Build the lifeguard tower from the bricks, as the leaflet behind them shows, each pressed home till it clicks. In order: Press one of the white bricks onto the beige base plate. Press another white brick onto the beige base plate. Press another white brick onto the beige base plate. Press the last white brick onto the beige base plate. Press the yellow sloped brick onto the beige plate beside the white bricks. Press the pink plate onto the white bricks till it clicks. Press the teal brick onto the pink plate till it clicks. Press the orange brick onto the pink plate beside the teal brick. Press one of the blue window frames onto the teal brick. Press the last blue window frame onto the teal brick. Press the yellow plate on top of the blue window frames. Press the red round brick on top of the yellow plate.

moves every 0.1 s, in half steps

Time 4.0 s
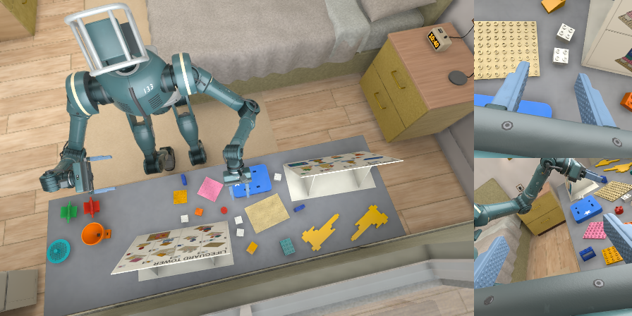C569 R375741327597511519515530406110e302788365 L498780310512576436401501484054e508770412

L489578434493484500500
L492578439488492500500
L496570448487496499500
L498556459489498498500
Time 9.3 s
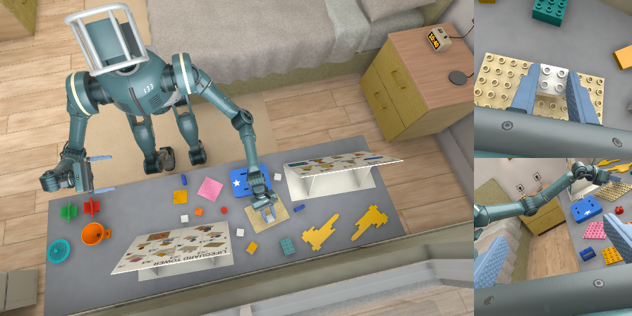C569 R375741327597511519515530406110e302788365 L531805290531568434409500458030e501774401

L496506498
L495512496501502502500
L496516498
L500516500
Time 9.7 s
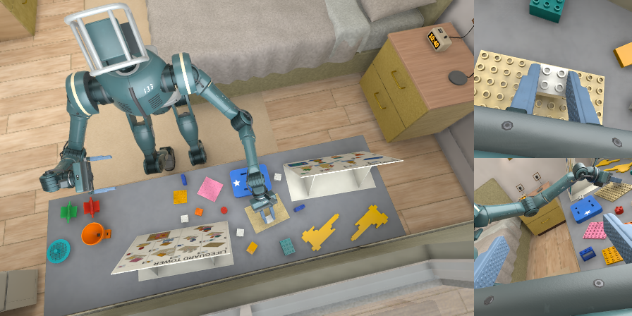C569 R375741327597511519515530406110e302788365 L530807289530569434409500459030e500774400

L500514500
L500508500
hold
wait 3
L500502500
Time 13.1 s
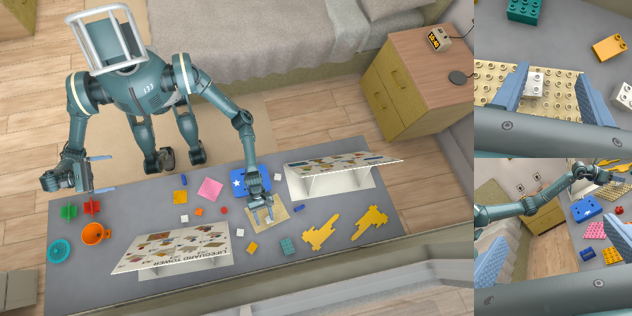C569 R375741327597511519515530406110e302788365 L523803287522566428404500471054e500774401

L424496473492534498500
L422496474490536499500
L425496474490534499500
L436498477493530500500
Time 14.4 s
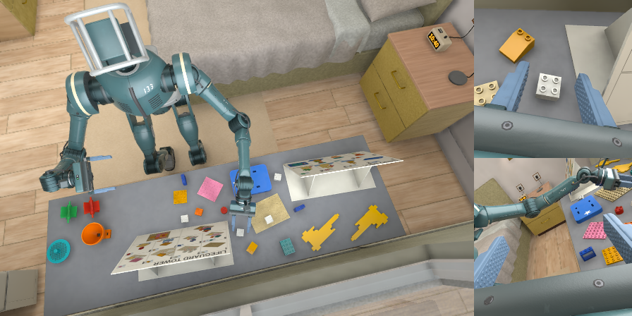C569 R375741327597511519515530406110e302788365 L497802277491557418401500511054e497776398

L496528486
L496538486
L497540492
L498534497
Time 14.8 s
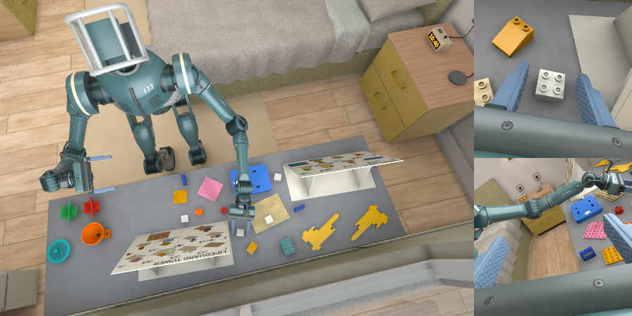C569 R375741327597511519515530406110e302788365 L496809275490558419401500511054e494777395

L499524498
hold
L500504500
L500500500
hold
L500500500500500500464
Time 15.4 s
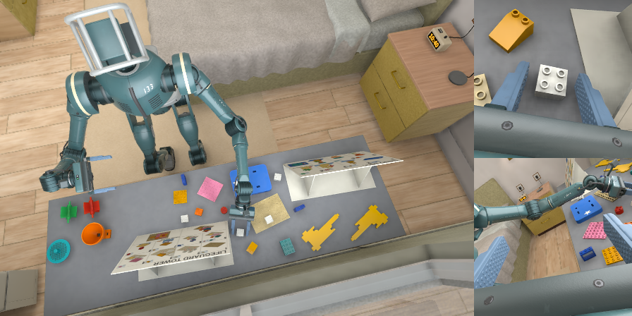C569 R375741327597511519515530406110e302788365 L496812275490558419401500511054e493778395

hold
L500500500
hold
hold
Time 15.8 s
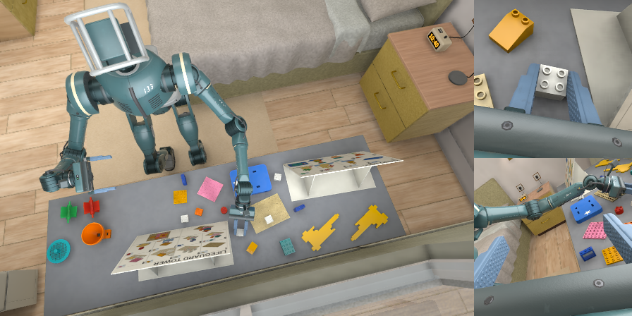C569 R375741327597511519515530406110e302788365 L496812275490558419401500511031e493778395

hold
hold
hold
L500490500
L503478501
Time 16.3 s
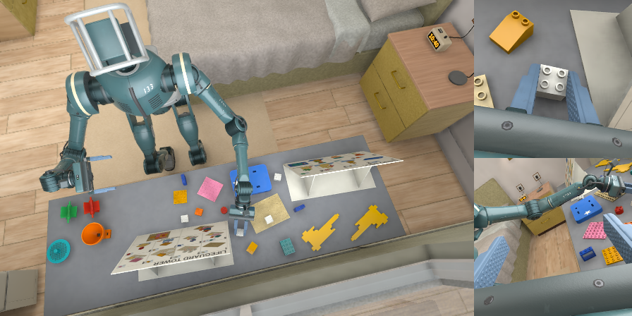C569 R375741327597511519515530406110e302788365 L496811275490558419401500511030e493778395

L509464504500496500500
L520460509500494500500
L541458517500488500500
L565462528500480500500e523494526
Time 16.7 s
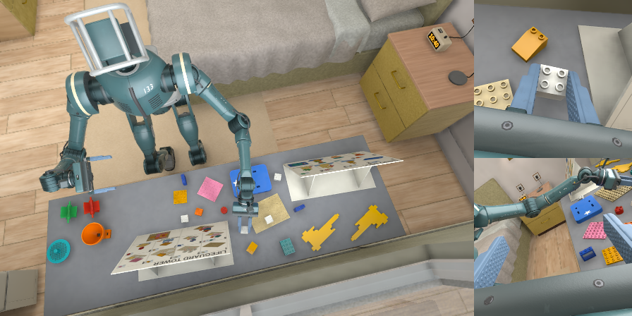C569 R375741327597511519515530406110e302788365 L503802278497558418400500504030e497775397

L584464535500474500500e525496532
L594468540500470500500
L601476543500468500500
L602488545500468500500
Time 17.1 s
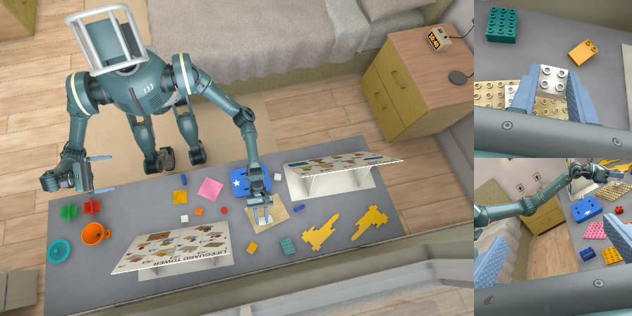C569 R375741327597511519515530406110e302789365 L521797285512558419401500485030e503774404

L602500545499468498500
L597512541499468498500
L579524535500474500500
L559530526500482500500
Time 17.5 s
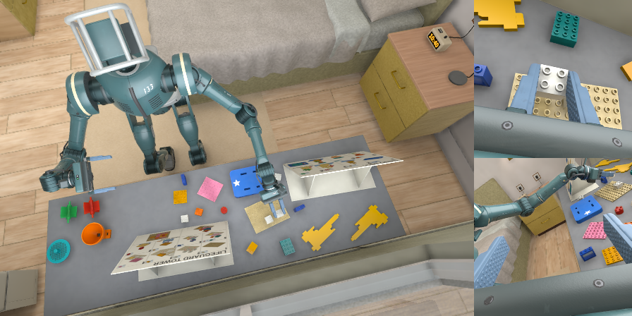C569 R375741327597511519515530406110e302788365 L541799294530557424407500463030e505773409

L533532515500490500500
L509528504
L500516500
L497506499
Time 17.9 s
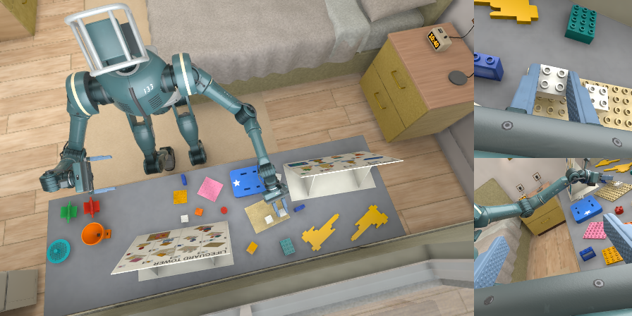C569 R375741327597511519515530406110e302788365 L545805296533557425409500459030e505775409

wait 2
L500500500
hold
L500504500
L502512499502498499500
L502518499
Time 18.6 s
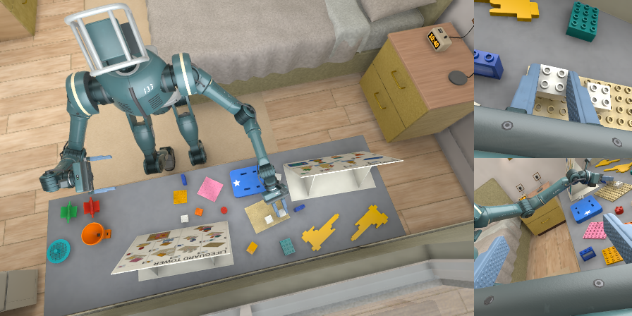C569 R375741327597511519515530406110e302788365 L545807296534558426409500458030e504775409

L500518500
L500514500
L500510500
hold
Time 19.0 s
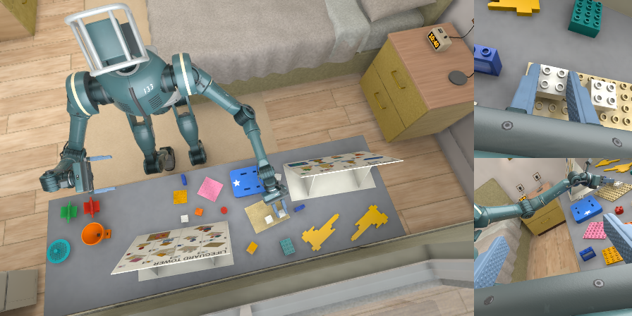C569 R375741327597511519515530406110e302788365 L545809296534558426409500458030e503776409

hold
hold
L501502502
L501504502
L500506500
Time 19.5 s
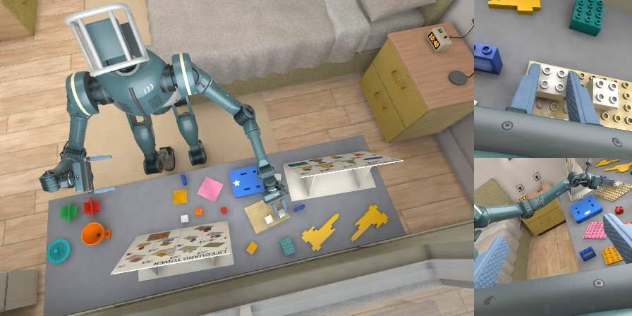C569 R375741327597511519515530406110e302788365 L545810296534558426409500458030e503776409

L500508500
L500510500
L500512500
L499522503504500502500
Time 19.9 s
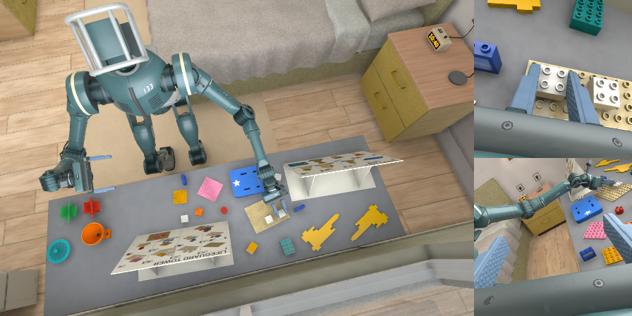C569 R375741327597511519515530406110e302788365 L545810296534557425409500458030e503776409

L500532504507500503500
L502540506509500504500
L501548509511498502500
L501544509511498502500
hold
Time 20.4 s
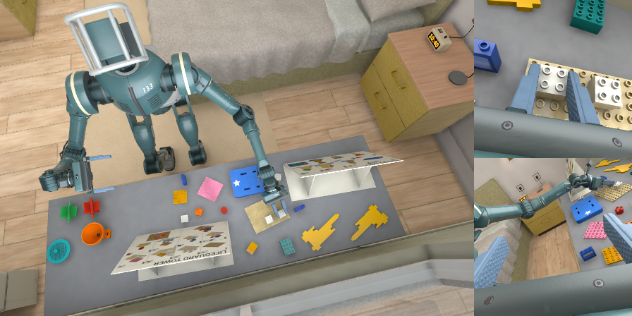C569 R375741327597511519515530406110e302788365 L545811296534558426409500458030e503776408

hold
L500524504506500501510
L498506501502500499508
L499496498
L499490498500500500500
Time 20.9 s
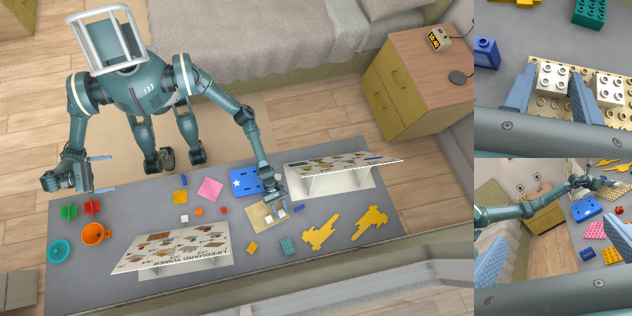C569 R375741327597511519515530406110e302789364 L545812296534558426409501459038e503777409

hold
hold
hold
hold
Le506492501
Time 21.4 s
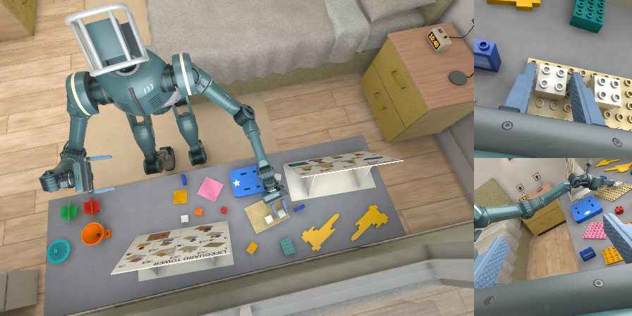C569 R375741327597511519515530406110e302788364 L545811296534558426409500459038e503776408

Le514480503
Le521472503
L500502500e521468503
Le520468502
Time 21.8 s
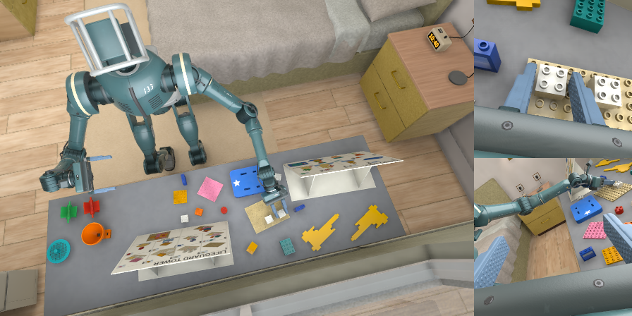C569 R375741327597511519515530406110e302788365 L545811296534558426409501459038e507771409

Le519468500
Le516468499
Le515468498
Le512468497
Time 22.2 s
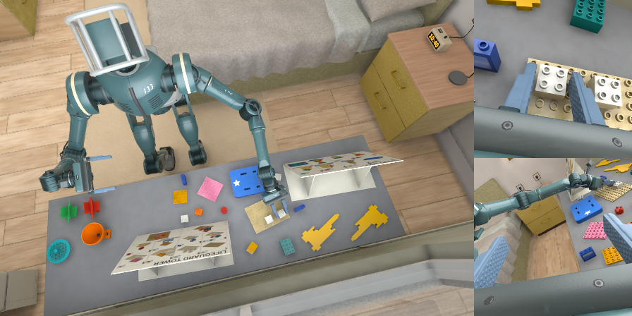C569 R375741327597511519515530406110e302788365 L545811296534558426409501459038e510764409

L500502500e510470494
Le508470495
Le508472495
Le507476496
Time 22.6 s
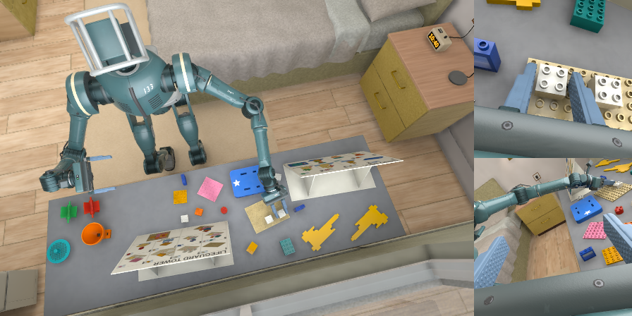C569 R375741327597511519515530406110e302789365 L545811296534558426409501459038e512758408

hold
L498500501
hold
hold
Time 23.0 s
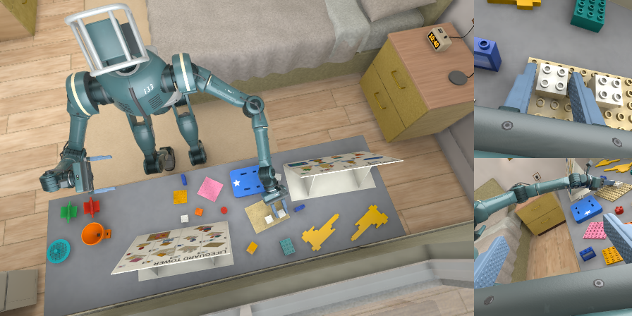C569 R375741327597511519515530406110e302789364 L545811296534558426409501459038e513756407

L500490500498500501515
L500478500
L504464502503498501500
L509454504507494503500
